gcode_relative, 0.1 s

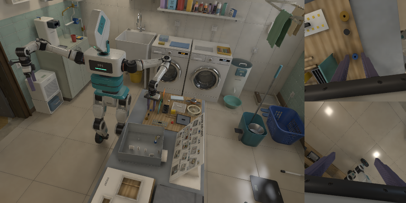R 450 -410 269, 0 0 -100, -82 -58 0, 128. L 190 460 29, 0 0 -100, -17 -99 0, 38. Base. Camera 1453 669 1105, -78 -13 -61, -21 98 7

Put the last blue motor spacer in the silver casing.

T2 G91 G1 X0.1 Y-0.6 Z-1.1
